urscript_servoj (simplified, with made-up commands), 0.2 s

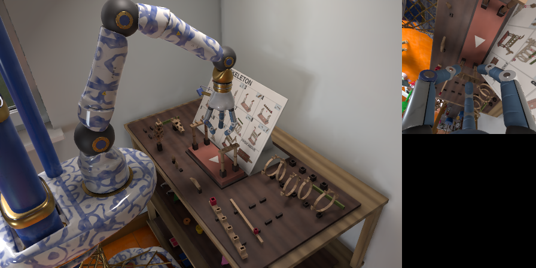R joints 5 19 -11 108 3 58 -1, 449 -100 210, -9 1 -100, 96 -28 -9, 36, tips 0 -26 147, 23 13 147, -23 13 146. Torso joints 508. Base. Camera -146 -800 833, 48 66 -57, 78 -62 -6
servoj([0.0786, 0.3359, -0.1986, 1.8847, 0.0583, 1.0162, -0.0220])
rq_move(190)
set_thumb([0.000, -0.026, 0.147])
set_index([0.023, 0.013, 0.147])
set_middle([-0.023, 0.013, 0.146])
set_torso([0.508])
set_base([0.000, 0.000, 0.0000])

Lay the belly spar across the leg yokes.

servoj([0.0794, 0.3373, -0.1986, 1.8834, 0.0589, 1.0165, -0.0230])
set_index([0.022, 0.013, 0.147])
set_base([-0.007, -0.047, -0.0018])
